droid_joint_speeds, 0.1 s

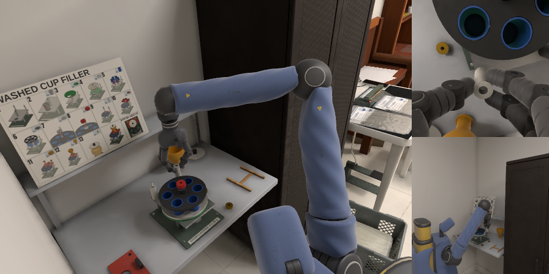R joints 155 18 -125 99 -72 58 84, 656 -64 169, 1 1 -100, 22 98 2, 11, tips 0 -17 176, 15 15 178, -15 16 178. Torso joints 228. Base. Camera -143 290 838, 71 -45 -54, -58 -81 -10

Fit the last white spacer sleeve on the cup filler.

[-0.03, 0.02, 0.02, 0.04, 0.02, -0.04, 0.04, 1.00, 0.000, 0.000, 0.000, 0.000, 0.000, 0.000, 0.000, 0.000, 0.000, 0.000, 0.000, 0.000, 0.00]
